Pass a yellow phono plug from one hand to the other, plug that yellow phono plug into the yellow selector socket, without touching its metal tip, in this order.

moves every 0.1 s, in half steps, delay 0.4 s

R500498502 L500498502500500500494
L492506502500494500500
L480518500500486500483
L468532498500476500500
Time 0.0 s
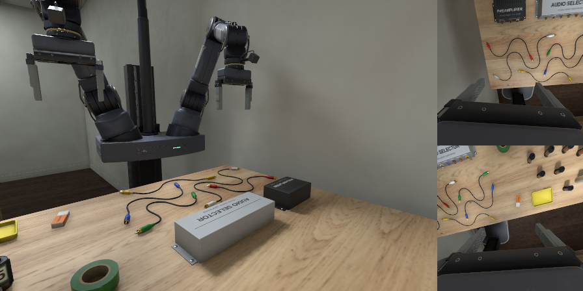C510 R416497380500600500416500445110e370418440 L515503442500600500417500445110e500416514

L458540495500468500486
L456546493500464500500
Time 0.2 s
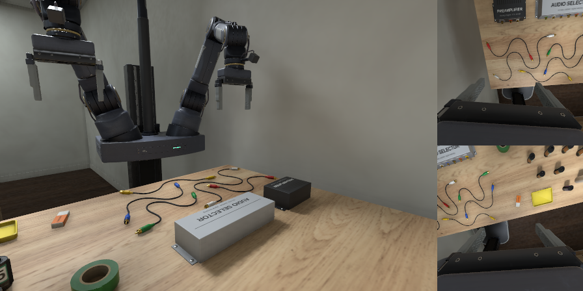C510 R417497380500600500416500445110e370418440 L515503442500600500417500444110e500416514

L456548493500462500490
L460548495498462500500
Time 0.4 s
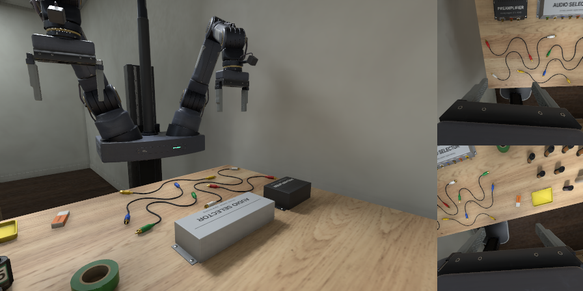C510 R417497380500600500416500445110e371418440 L512507442500600500422500437093e499416513

L460548498498462500489
L464548498500462500500
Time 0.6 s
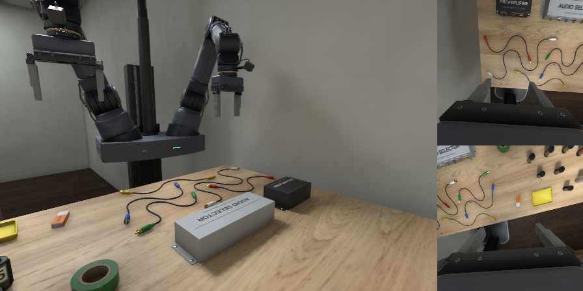C510 R417497380500600500416500445110e371418440 L507511441500600501431500428082e498417510

L464550496500462500490
L468550496500462500500
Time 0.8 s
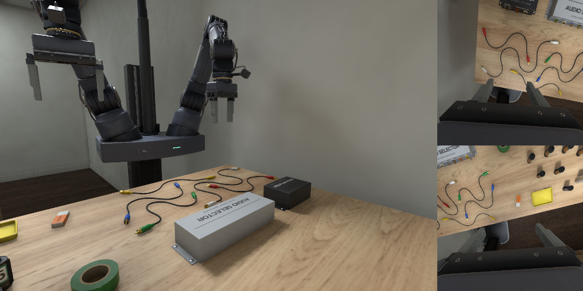C510 R417497379500600500416500445110e371418440 L503517440500600500441500419072e497417507

L472548498498462500489
L474550498498462500500
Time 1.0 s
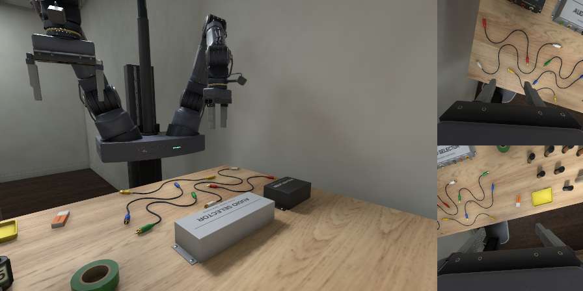C510 R417497380500600500416500445110e371418440 L499522440500600500453500412061e495418504

L476548498498462500490
L476550500500462500500
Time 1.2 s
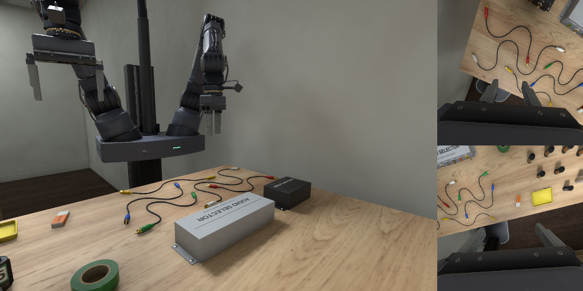C510 R417497380500600500416500445110e371418440 L496527439500600500465500406051e493419500

L480548500500462500500
L482550500500462500500
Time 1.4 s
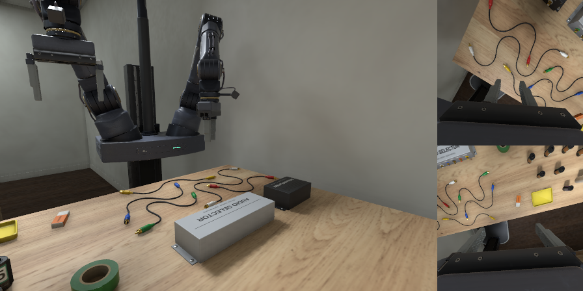C510 R417497380500600500416500445110e371418440 L493532439500600500478500402040e491420496

L484550500498462500500
L488552500498462500500
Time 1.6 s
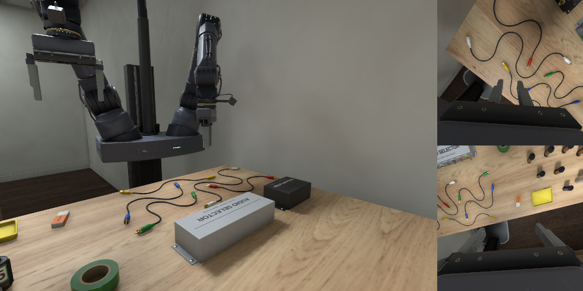C510 R417497380500600500416500445110e371418440 L490537438500600500492500400030e489421492

L490550500500462500497
L492550500500464500497
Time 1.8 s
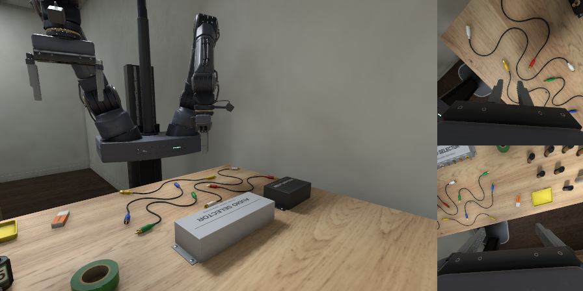C510 R416497380500600500416500445110e371418440 L489543438500600500505500400030e487423488

L494550500500464500497
L496544502498468500497
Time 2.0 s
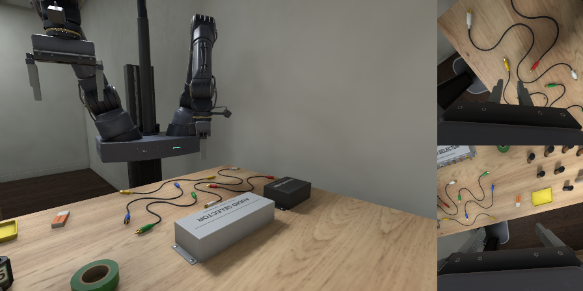C510 R416497380500600500416500445110e371418440 L487548438500600500519500402030e484425483

L498532502498476500500
L500518504500486500500
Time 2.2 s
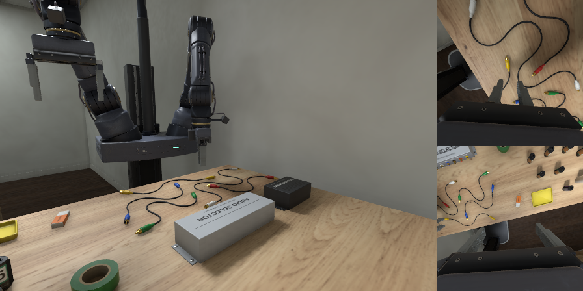C510 R416497379500600500416500445110e370418440 L486553437500600500532500405030e482428479

L500508502500494500500
L500500502
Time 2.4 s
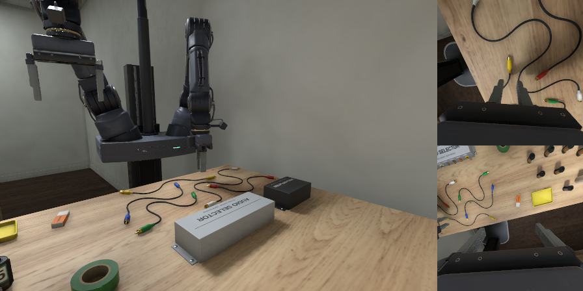C510 R416497379500600500416500445110e370418440 L486558437500600500543500410027e481431475

hold
hold
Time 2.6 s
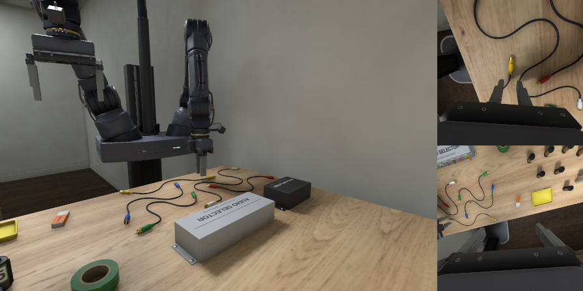C510 R416497379500600500416500445110e371418440 L486561438500600500548500412027e480432473

hold
hold
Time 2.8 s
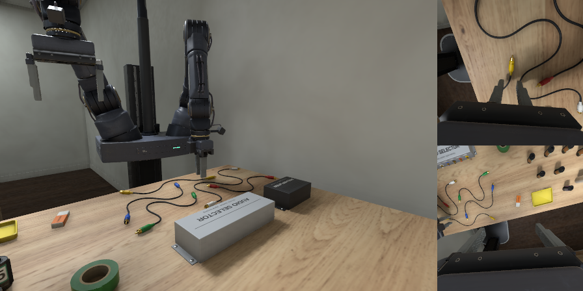C510 R416497379500600500416500445110e370418440 L486561437500600500549500413027e480433473

L500498504
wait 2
L502498502
hold
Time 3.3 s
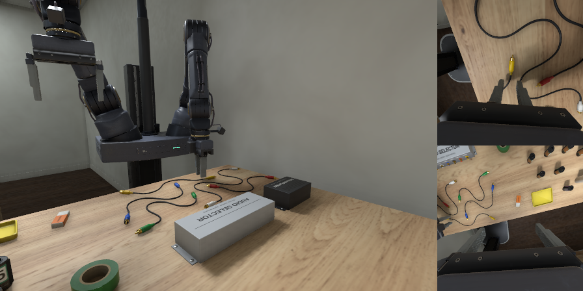C510 R416497379500600500416500445110e370418440 L486561438500600500549500413027e480432473

hold
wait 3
L500500502500498500495
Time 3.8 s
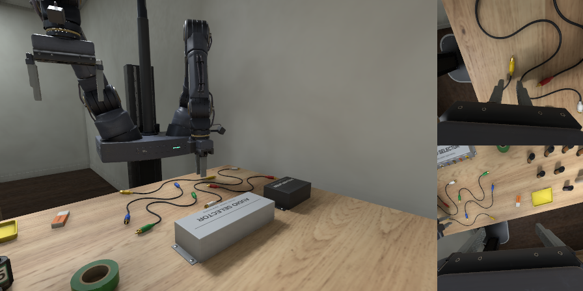C510 R416497379500600500416500445110e371418440 L486561438500600500549500413027e480432473

L504504504
L506508504
L508510506
L508508506500498500500
L506508506
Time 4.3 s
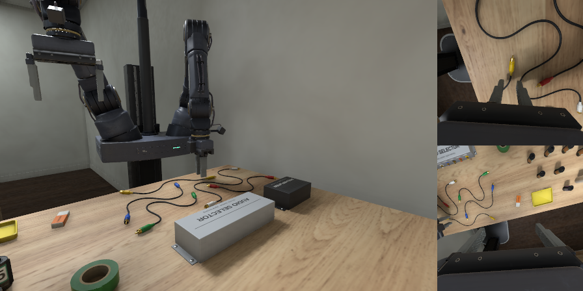C510 R416497379500600500416500445110e370418440 L486561438500600500550500413027e480433473

L506510504
L504510504
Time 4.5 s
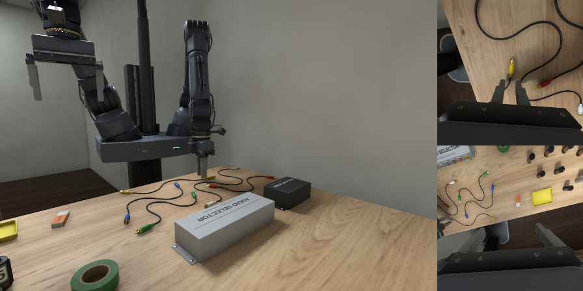C510 R416497379500600500416500445110e370418440 L487562438500600500550500413022e481433473

L504508504
L504506504
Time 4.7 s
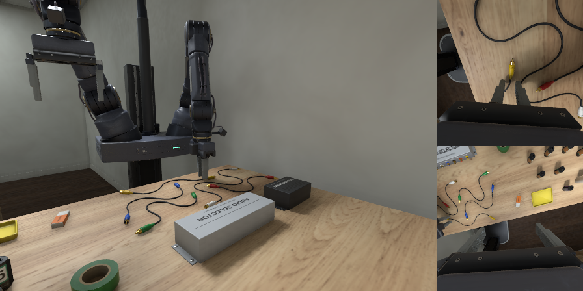C510 R416497379500600500416500445110e370418440 L488563438500600500550500414022e481434472

L504506504
L504506504
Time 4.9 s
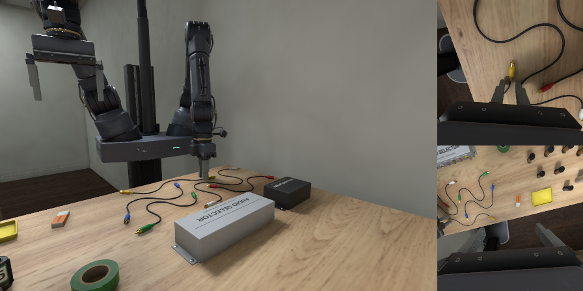C510 R416497379500600500416500445110e370418440 L488565439500600500550500414022e482435471

L504506504
L504508506
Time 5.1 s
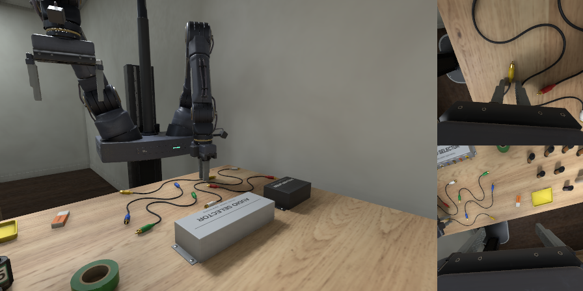C510 R416497379500600500416500445110e370418440 L488565439500600500550500414022e482435471

L500498502
hold
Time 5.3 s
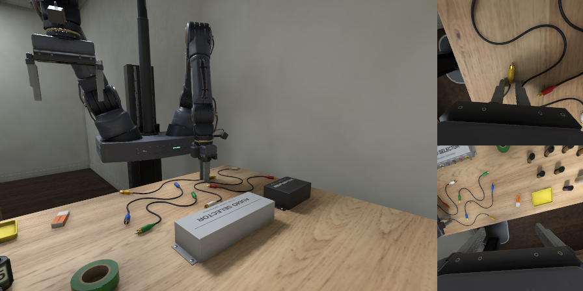C510 R416497379500600500416500445110e370418440 L489566439500600500550500414022e482436471

hold
hold
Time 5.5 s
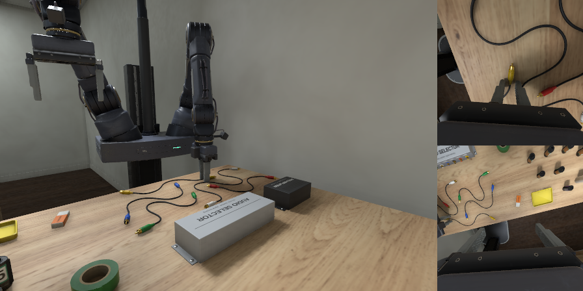C510 R416497380500600500416500445110e370418440 L489566439500600500550500414022e483436471

hold
hold
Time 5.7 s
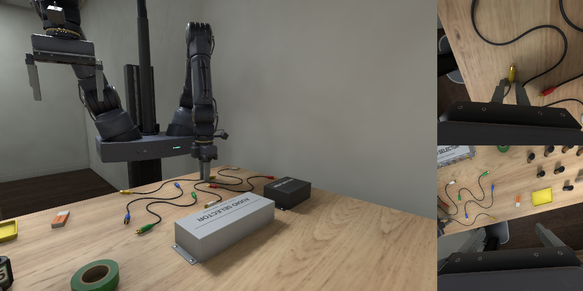C510 R416497379500600500416500445110e371418440 L489566439500600500550500414022e483436471

hold
L500498502498500500478
hold
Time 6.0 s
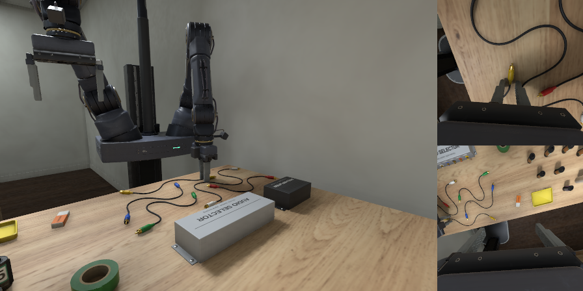C510 R416497379500600500416500445110e371418440 L489566439500600500550500414022e482436471

hold
hold
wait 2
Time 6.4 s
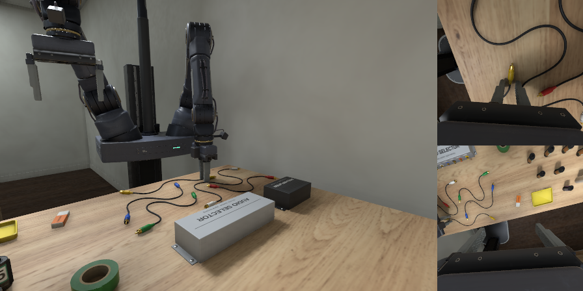C510 R416497379500600500416500445110e371418440 L489566439500600500550500414022e482435471

hold
hold
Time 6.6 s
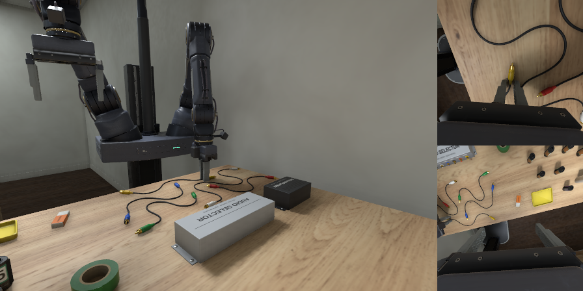C510 R416497380500600500416500445110e370418440 L489566439500600500550499414006e482435471

R502498502502500496495 L494474498498504500500
R504498500506498490486 L488450494496508500500
R508500498510496486500 L482434486490518496500
R512504492512496484477 L478432478484526492500
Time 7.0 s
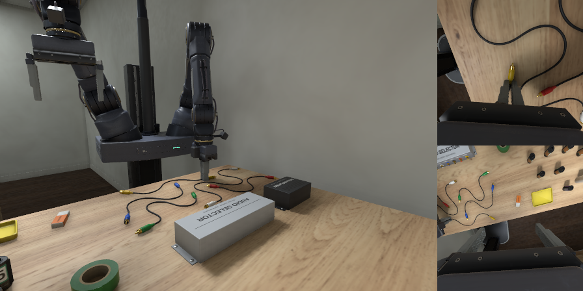C510 R416497379500600500416500445110e370418440 L489566439500600500550499414006e482435471

R520506488514496482500 L476434470478532492500
R524508484514498482491 L476438464478532492500
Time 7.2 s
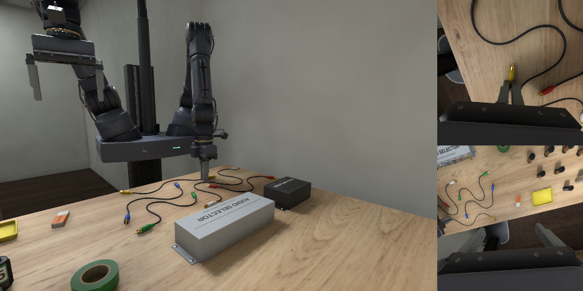C510 R417497379503600502417504445109e370418439 L488561438500600498548498412006e482432474

R532510480514496482500 L477442458478534494500
R534512476512496482491 L477446454478532496500
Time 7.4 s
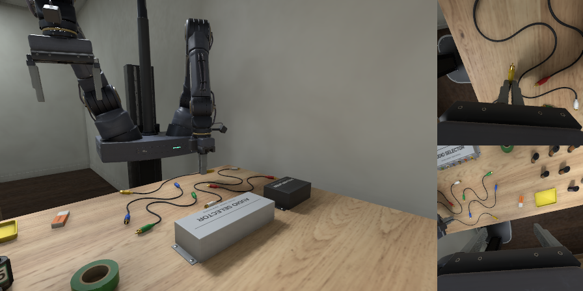C510 R418497379507600506418509444089e370419437 L486556437502600495543494410006e479427479

R540514475512496482500 L479450446476532496500
R542516475512498482491 L479452442476532498500
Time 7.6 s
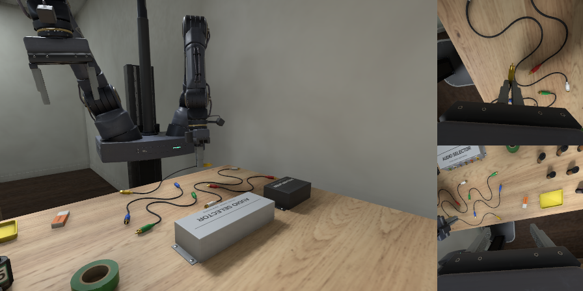C510 R421498377515598512419519444077e371421434 L483548432504599484529484406006e477424483

R546516475514498482500 L477458440476532500500
R548518471514496482491 L479460436476532500500
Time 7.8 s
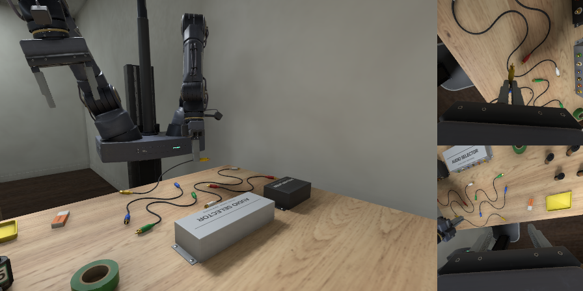C510 R423499375519597516421525444070e373423429 L481544429504598479520479404006e477421487

R550520473514496482500 L479466434476532502500
R552522473512496482491 L479468432476532504500
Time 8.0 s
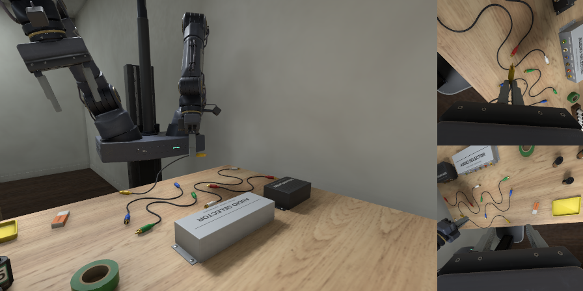C510 R427501372525595521424532444061e374427424 L479539423503595470509470405006e478420489

R554522477512498482500 L481472432476532506500
R552522479512498482493 L481476432478532506500
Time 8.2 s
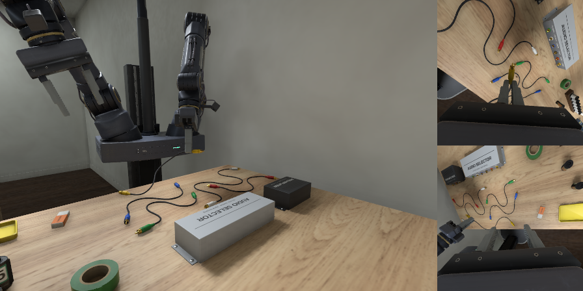C510 R432503369530592526426540445052e377431418 L477535416499593463498463407006e481421489

R552522481512496482500 L483480432478532508500
R552522483512496482500 L483484432478532510500
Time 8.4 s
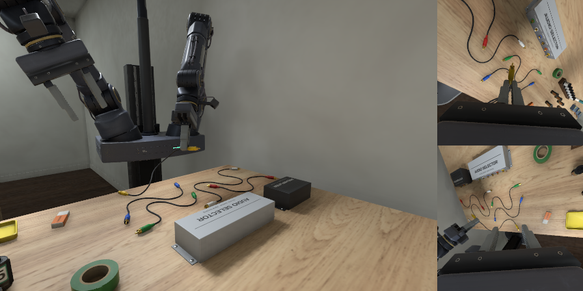C510 R437505366535588531430547446043e379437413 L474531409494589456488455411006e486422489

R554524489514496482500 L485486432478532510500
R552524495514498482500 L485488434478532512500
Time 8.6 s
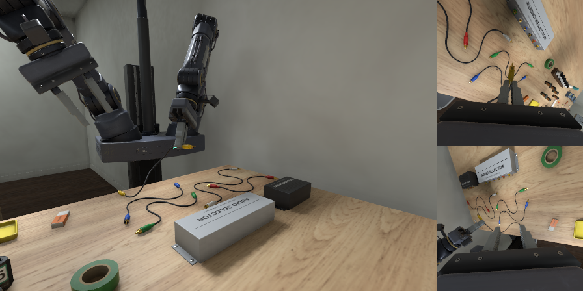C510 R442508363540584535434554448035e382442408 L472529402487585450479448417006e492425487

R550526499512498482500 L487492438478532512500
R548526503512498482500 L489494440480532514500
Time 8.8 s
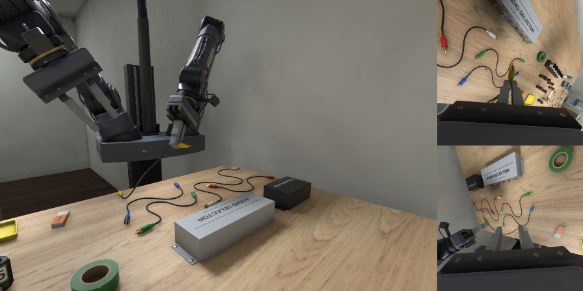C510 R448510360545580540438560449034e385449404 L470527394478581445471441424006e501431484

R546524511514496482500 L491498444482532516500
R540524516514496482500 L493500448482532516500e560628473
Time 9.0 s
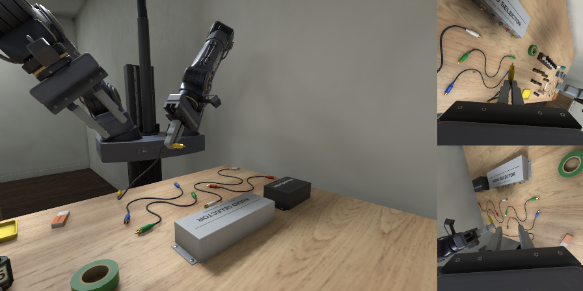C510 R453513359549575545443566452034e388455400 L469526387470576443465435432006e509438481

R534520520510498486500 L497502460484526514500e542612477
R522514518506498490500 L498500474490518510500e520578482
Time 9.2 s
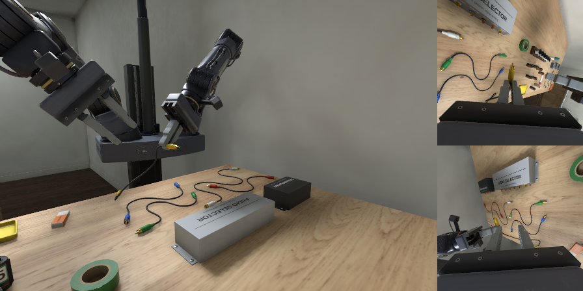C510 R458516359554569548447572455034e390461398 L467525380460570441461429442006e517448478

L496498490494510504500
R502500506
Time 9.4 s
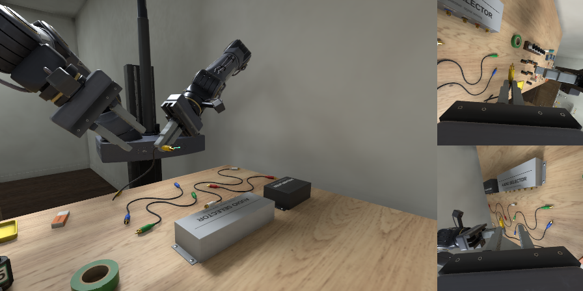C510 R463518360557563552453577458034e392466396 L466525374449564442459423451006e523460476

L498498504
hold
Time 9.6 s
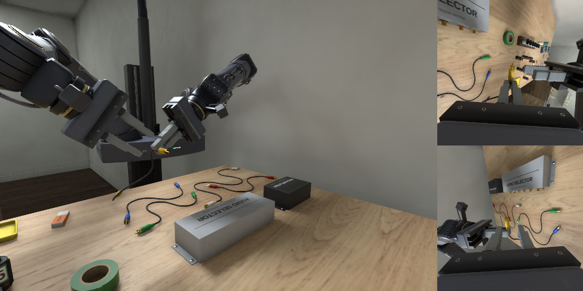C510 R467521362560558555457581460034e393468396 L466525370441558444458419460006e526469474

hold
hold
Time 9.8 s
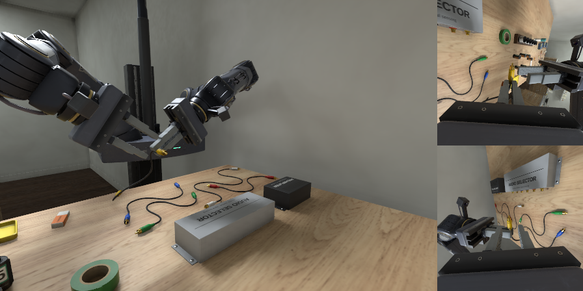C510 R467521362560558556458582461034e393468395 L466525369440557445458418461006e526470474

R500498504
R500498506
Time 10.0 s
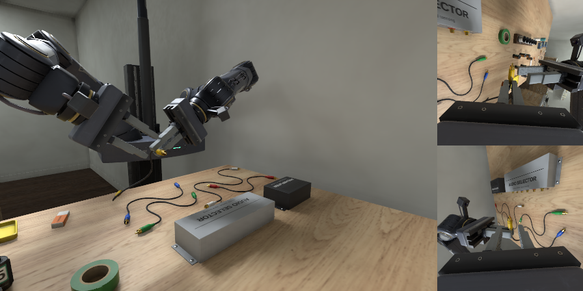C510 R467521362560558556458582461034e393468395 L466525369440557445458418461006e526470474

hold
hold
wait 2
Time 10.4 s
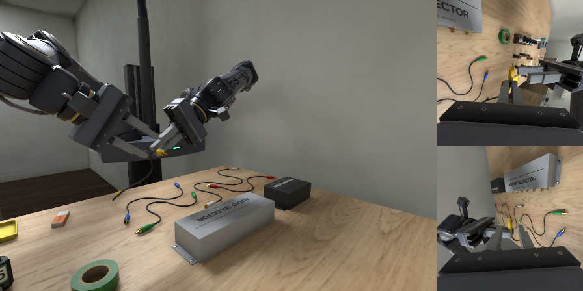C510 R467521362560558556458582461034e393468396 L466525369440558445458418461006e526470474

hold
hold
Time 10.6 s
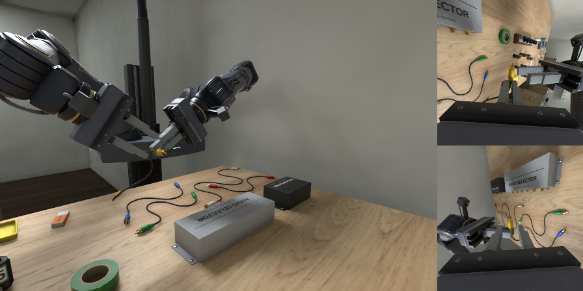C510 R467521362560558556458582461034e392468396 L466525369440558445458418461006e526470474

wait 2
R498500504508508488500 L500498502492500512500
R496504504514516476497 L498498502482500522500
R494508504518522470500 L500500502476500526500
R498506506518522470500 L500496502476500526500
R498506506518522470500 L500496502476500526500
